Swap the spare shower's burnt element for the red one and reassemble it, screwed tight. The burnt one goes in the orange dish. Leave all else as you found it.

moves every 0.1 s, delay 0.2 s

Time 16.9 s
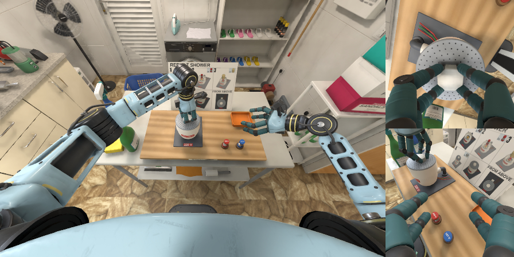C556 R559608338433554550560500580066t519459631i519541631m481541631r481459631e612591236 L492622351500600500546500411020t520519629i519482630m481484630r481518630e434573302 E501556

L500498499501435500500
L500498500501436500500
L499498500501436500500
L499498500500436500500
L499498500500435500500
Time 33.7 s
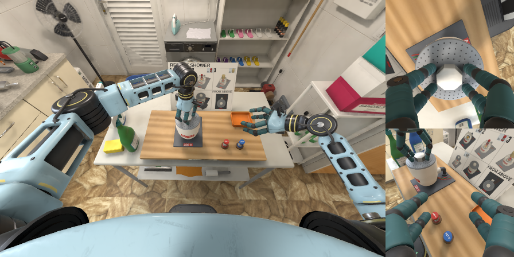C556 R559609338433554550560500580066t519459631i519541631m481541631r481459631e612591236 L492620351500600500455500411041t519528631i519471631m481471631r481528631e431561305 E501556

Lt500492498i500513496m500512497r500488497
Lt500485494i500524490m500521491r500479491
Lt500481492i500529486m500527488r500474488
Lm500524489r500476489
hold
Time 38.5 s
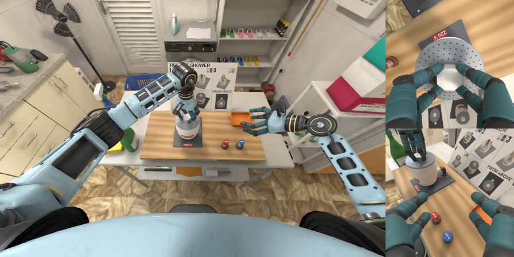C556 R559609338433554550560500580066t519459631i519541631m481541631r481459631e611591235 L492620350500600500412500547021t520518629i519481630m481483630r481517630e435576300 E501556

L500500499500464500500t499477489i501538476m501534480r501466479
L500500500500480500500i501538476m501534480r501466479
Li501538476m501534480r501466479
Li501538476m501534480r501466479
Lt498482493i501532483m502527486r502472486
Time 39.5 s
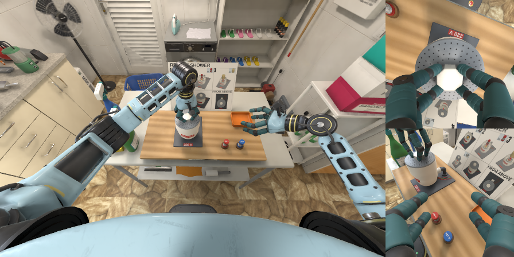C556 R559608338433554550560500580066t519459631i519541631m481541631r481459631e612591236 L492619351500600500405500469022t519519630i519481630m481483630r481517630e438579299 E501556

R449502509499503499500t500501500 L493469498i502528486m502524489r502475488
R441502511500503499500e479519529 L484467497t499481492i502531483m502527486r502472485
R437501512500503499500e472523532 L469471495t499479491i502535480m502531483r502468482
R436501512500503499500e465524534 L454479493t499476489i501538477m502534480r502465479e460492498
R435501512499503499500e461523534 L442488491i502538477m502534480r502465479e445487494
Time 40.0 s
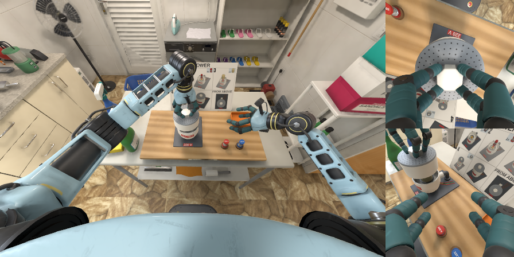C556 R543610341435556551562500578065t519459631i519541631m481541631r481459631e608594244 L490609350500600500405500470021t519519630i519481630m481483630r481517630e436576300 E501556

R435502512499503499500e457521533 L436495489t499477489i502538477m502534480r502465479e436481489
R435502511500503499500i500499500m500499500e453519531 L434498488i502538477m502533480r502466479e438481484
R436503512500504499500 L436500489i502537477m502533480r502466479e445487479
R438506511500504499500 L445499490i502537476m502533480r502466479
R442510510 L458499492i502538476m502533480r502466479
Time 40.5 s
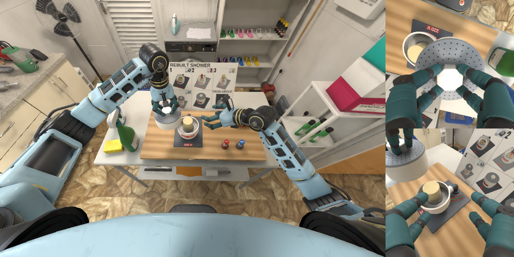C556 R519612346438558553565501576065t519460631i519541631m481541631r481459631e592604257 L471604347500600501405500470021t519518630i519481630m481483630r481517630e414571297 E501556

R452512508500503499500 L474499495i502538476m502533480r502466479
R466512506 L487499497i502538477m502533480r502466479
R481508503 Li502538477m502533480r502465479
R492505500 Li502538477m502533480r502465479
Li502538477m502533480r502465479
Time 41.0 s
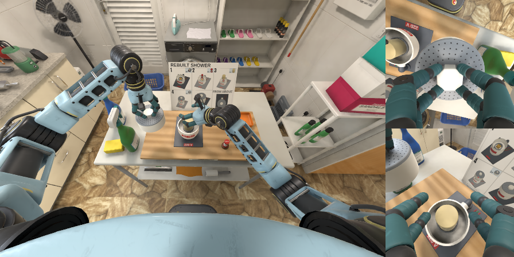C556 R494616352442559556569500573064t519460631i519540631m481540631r481459631e574608266 L452604344500600500405500470021t520518630i519481630m481483630r481517630e402569290 E501556

Li502538477m502533480r502466479
Li502538477m502533480r502466479
Li502538477m502533480r502465479
Li502538477m502533480r502465479
L501499499i502538477m502533480r502465479
R502499499 L503500499i502538477m502533480r502465479
Li502538477m502533480r502465479
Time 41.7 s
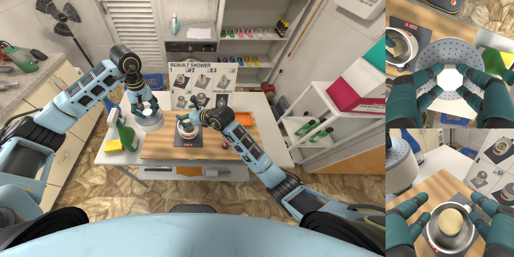C556 R492617352442559556569500572064t519460631i519540631m481540631r481459631e572608266 L451604344500600500405500470021t520518630i519481630m481483630r481517630e401569289 E501556

Li502538477m502533480r502465479
Li502538477m502533480r502465479
Li502538477m502533480r502465479
Li502538477m502533480r502465479
R501500499t500501500r500501500 Li502538477m502533480r502465479
R501502499 Li502538477m502533480r502465479
R501505499 Li502538477m502533480r502465479
R501510498t500504500i500494500m500494500r500506500 Li502538477m502533480r502465479
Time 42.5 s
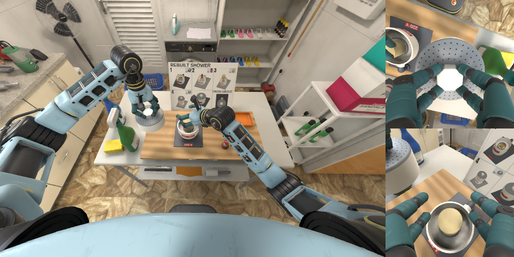C556 R492617352442559556569500572064t519460631i519540631m481540631r481459631e573608266 L452604344500600500405500470021t520518630i519481630m481483630r481517630e402569290 E501556

R501515498t500502500i500498500m500498500r500502500 Li502538476m502533480r502465479
R501518498t500504500i500495500m500495500r500505500 Li502538476m502533480r502465479
R501518498t500499500i500501500m500501500r500499500e498503494 Lt498478490i502538476m502533480r502465479
R501513499t500499500r500499500e497503495 Li502538477m502534480r502465479
R501509499 Li502538477m502534480r502465479
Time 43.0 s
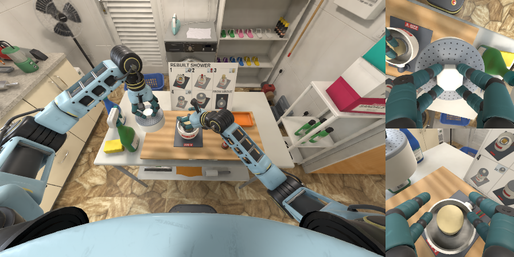C556 R492622352442559556569500572058t519463631i519537631m481537631r481463631e573609265 L452604344500600500405500470021t520518630i519481630m481483630r481517630e402569290 E501556

Li502538476m502534480r502465479
Li502538476m502534480r502465479
Li502538476m502534480r502465479
Rt500505500i500496500m500495500r500505500 Li502538476m502534480r502465479
Ri500490500m500490500 Li502538476m503534480r502465479
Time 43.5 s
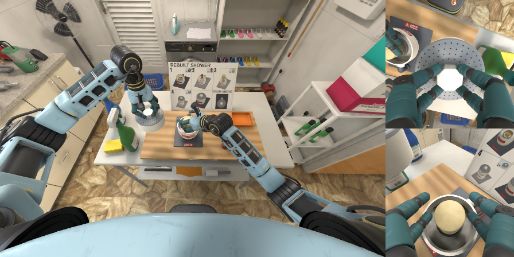C556 R492626352442559556569500572059t519462631i519538631m481538631r481462631e572609263 L452604344500600500405500470021t519518630i519481630m481483630r481517630e402569290 E501556

Rt500505500i500495500m500495500r500505500 Li502538476m503534480r502465479
Rt500505500i500495500m500495500r500505500 Li502538476m503534480r503465479
Rt500505500i500496500m500496500r500505500 Li502538476m503534479r503465479
Rt500501500i500498499m500498499r500502499 Li502538476m503534479r503465479
Rt500502500i500493499m500493499r500506499 Li502538476m503534479r503465479
Rt500505499i500489497m500488497r500511498 Li502538476m503534480r503465479
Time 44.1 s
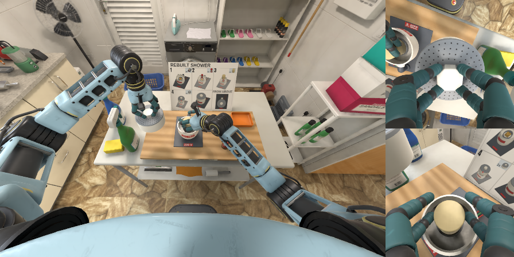C556 R492626352442559556569500572045t519470631i519531632m481531632r481468631e572609263 L452604344500600500405500470021t519518630i519481630m481483630r481517630e402569290 E501556

Rt500507498i500488497m500485496r500514497 Li503538476m503534480r503465479
Rm500486497 Li503538476m503534479r503465479
Rt500498501i500507502m500499500r500504500 Li503538476m503534479r503465479
R501494499m500498500r500505500 Li503538476m503534479r503465479
R501487498 Li503538476m503534480r503465479
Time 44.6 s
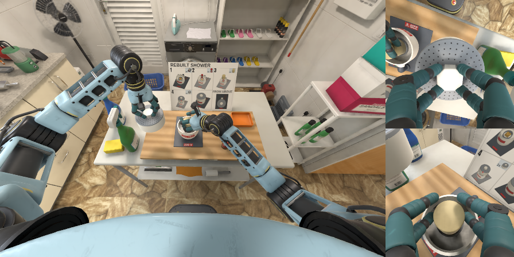C556 R492626352442559556569500572025t519476629i519518628m481529631r481469631e572609263 L452604344500600500405500470021t519518630i519481630m481483630r481517630e402569290 E501556

R501475499r500506500 Li503538476m503534480r503465479
R501465499t500499500m500496500r500507500 Li503538476m503534479r503465479
R502457499m500495500 Li503538476m503534479r503465479
R505456500m500494500r500507499 Li503538476m503534479r503465479
R515466505500502500500m500493499r500507499e503494511 Li503538476m503534480r503465479
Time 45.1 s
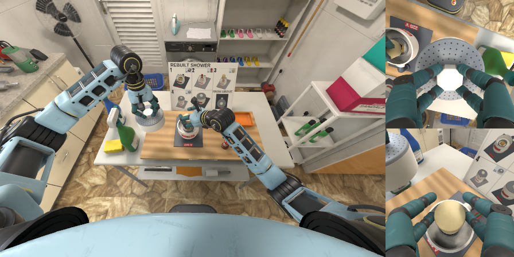C556 R492617352442559556569500572039t519472631i519528631m481532632r481469632e573608265 L452604344500600500405500470021t519518630i519481630m481483630r481517630e402569290 E501556

R528481510500503500500m500492499r500508499e509495505 Li503538476m503534480r503465479
R542501514500505500500r500508498e517498495 Li503538476m503534479r503465479
R551518517500506500500m500491498 Li503538476m503534479r503465479
R554532518500507500500m500490498r500509498 Li503538476m503534479r503465479
R553540518500507500500 Li503538476m503534479r503465479
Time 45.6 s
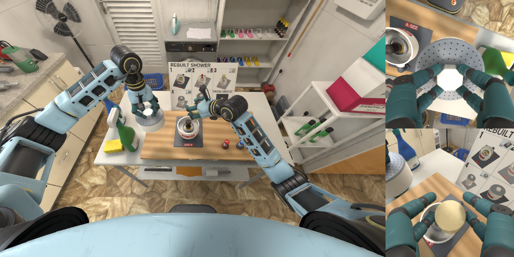C556 R502608356444559558572500569040t519472631i519528631m481532632r481470632e576606269 L452604344500600500405500470021t519518630i519481630m481483630r481517630e402569290 E501556

R548546516500507500500m500489498 Li503538476m503534479r503465479
R543550514500507500500r500510498e510502485 Li503538476m503534479r503465479
R534553511500507500500m500488498e503504487 Li503538476m503534479r503465479
R526554508501506500500e498505489 Li503538476m503534479r503465479
R515547504501505500500m500487497r500511497 Li503538476m503534479r503465479
